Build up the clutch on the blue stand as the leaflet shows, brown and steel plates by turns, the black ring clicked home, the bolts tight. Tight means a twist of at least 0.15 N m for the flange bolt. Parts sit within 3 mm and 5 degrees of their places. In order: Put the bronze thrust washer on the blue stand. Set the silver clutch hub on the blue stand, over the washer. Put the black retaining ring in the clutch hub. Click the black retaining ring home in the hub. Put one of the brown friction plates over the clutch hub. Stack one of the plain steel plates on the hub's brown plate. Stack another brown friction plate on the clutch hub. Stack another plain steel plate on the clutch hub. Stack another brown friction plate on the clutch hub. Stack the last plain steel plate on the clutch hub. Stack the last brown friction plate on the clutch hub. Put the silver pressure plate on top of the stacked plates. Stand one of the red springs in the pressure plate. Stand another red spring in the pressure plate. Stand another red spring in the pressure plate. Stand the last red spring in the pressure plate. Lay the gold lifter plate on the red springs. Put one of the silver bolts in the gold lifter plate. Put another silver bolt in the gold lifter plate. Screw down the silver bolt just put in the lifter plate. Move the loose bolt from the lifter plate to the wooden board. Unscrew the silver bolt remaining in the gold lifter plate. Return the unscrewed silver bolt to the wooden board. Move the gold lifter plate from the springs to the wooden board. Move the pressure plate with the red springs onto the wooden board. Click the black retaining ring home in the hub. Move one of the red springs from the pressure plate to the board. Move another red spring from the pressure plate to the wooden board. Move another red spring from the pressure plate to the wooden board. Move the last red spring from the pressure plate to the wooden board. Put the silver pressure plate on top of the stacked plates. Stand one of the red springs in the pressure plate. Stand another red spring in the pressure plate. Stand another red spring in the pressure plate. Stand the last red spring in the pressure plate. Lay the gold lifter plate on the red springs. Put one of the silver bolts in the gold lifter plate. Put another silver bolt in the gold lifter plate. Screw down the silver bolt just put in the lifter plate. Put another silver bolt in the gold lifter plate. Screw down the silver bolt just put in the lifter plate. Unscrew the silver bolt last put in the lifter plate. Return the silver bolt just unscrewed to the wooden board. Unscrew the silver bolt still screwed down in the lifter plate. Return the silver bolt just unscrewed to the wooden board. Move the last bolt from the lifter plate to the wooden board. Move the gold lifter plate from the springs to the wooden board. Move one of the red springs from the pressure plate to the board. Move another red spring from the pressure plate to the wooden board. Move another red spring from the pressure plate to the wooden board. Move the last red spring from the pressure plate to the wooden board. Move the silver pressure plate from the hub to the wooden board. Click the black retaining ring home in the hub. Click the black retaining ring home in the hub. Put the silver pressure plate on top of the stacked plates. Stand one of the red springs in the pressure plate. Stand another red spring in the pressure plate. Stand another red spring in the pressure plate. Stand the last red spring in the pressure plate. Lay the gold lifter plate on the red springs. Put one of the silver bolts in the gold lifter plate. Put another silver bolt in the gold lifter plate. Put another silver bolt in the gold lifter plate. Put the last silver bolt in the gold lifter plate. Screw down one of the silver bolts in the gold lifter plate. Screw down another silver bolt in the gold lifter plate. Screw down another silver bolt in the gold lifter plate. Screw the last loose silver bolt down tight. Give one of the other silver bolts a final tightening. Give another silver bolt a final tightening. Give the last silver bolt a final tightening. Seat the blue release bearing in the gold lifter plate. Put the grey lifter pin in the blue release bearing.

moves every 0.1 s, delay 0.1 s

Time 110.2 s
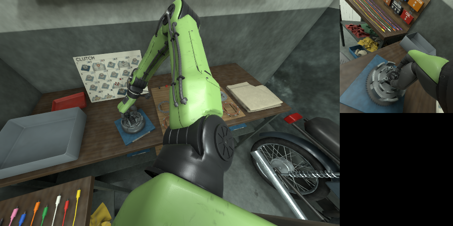C552 R448631342500600499418499443015t516526624i515568625m507544567r490542560e511527352 E434552

R500505500e500505500
R500504500e500504500
R500504500e500504500
R500504500e500504500
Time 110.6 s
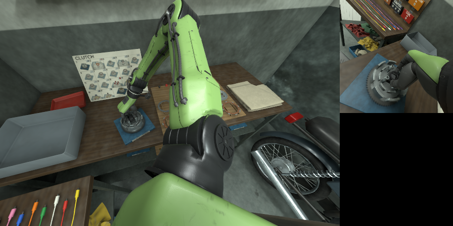C552 R448631342500600499418499443015t516526624i515568625m507544567r490542560e511527352 E434552

R500504500
R500503500
R500502500
R500502499
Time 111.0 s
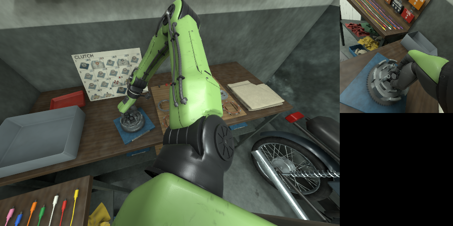C552 R448631343500600499418499443015t516526624i515568625m507544567r490542560e511527352 E434552

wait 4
Rt500503500i500497500
Rt500501500i500499500
Rt500499500i500501500
Rt500498500i500502500
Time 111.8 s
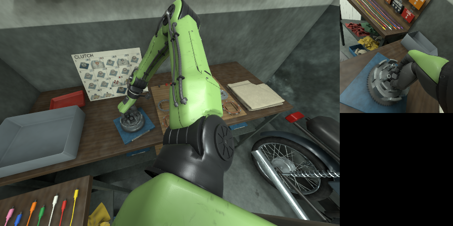C552 R448631342500600499418499443015t515525624i515568626m507544567r490542560e511527352 E434552

Rt500497500i500503500
hold
Rt500499500m500500502r500499502
Rm500500504r500499503
Rm499500505r500499504
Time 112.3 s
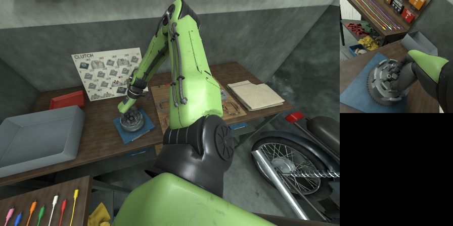C552 R448631342500600499418499443020t515522624i515571626m507544568r490542561e511527352 E434552

Rt500499500m499500504r500499503
hold
Rm500500502r500500501
Rr500500501
hold
R499496500e500496500
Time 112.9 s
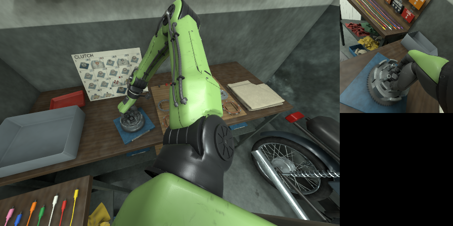C552 R448631342500600499418499443021t515522624i515572626m506543574r490540565e511527352 E434552

R499491500e500491500
R500489500e500489500
R501493500e500492500
hold
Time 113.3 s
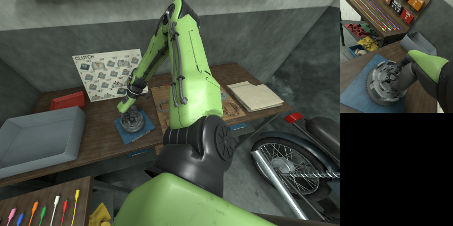C552 R448630343500600499418499443021t515522624i515572626m506543574r490540566e511527352 E434552

hold
hold
hold
hold
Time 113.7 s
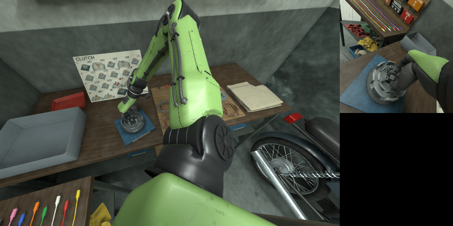C552 R448631343500600499418499443021t515522624i515572626m506543574r490540566e511527352 E434552

R500500499t500504500i500495500
Rt500511500i500494500
Ri500494500
Rt500504500i500493500
Rt500501500i500496500
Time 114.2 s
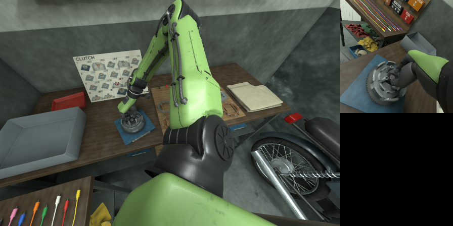C552 R448631342500600499418499443008t515531624i515566626m506543574r490540566e511527352 E434552

Rt500503499i501493498m500500499r500500499
Rt500502500i500498499m500501500r500500501
Rt500502499i500496499m500500499r500501500
Rt501505499i501494499m500500498r500500498
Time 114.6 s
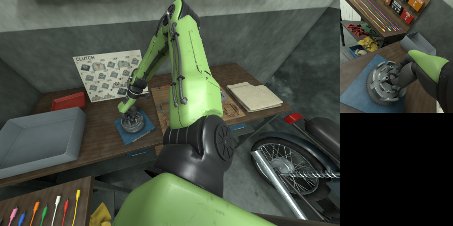C552 R448631342500600499418499443004t515533624i516560625m506544574r490540566e511527352 E434552

Rt500506498i501492498m500500497r500500497
Rt500499501i500503501m500500501r500500501
Ri499506502r500500502
hold
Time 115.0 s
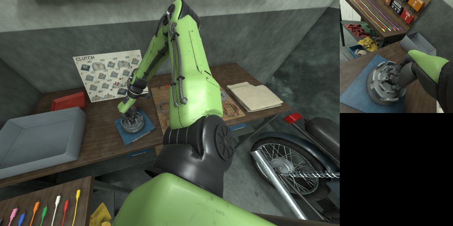C552 R448631342500600499418499443000t515536623i516557624m506544573r490540565e511527352 E434552

hold
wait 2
R500503500e500503500
R500508500e500508500
R500509500e500509500
